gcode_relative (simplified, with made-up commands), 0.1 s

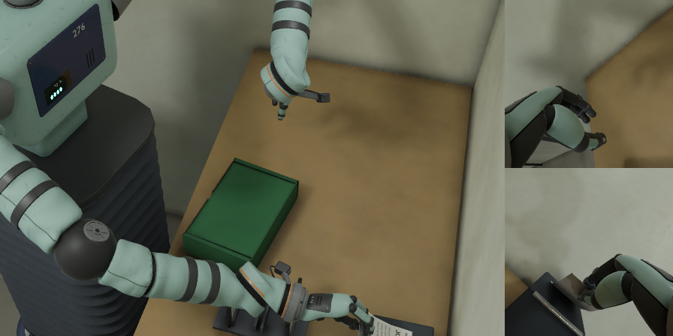R 713 -76 124, 66 18 -73, 71 19 68, 0, tips 12 36 104, 17 44 105, 3 46 104. L 365 275 176, -5 0 -100, 55 -84 -3, 27, tips 12 -20 105, 18 -59 105, 4 -59 105. Base. Camera 844 -691 1211, -32 58 -75, 87 49 0

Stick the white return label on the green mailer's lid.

T1 G91 G1 X-4.0 Y4.3 Z16.8 A0.2 B0.6 C1.9 S0.0
T2 G91 G1 X0.0 Y0.0 Z0.0 A0.0 B0.0 C0.0 S26.5
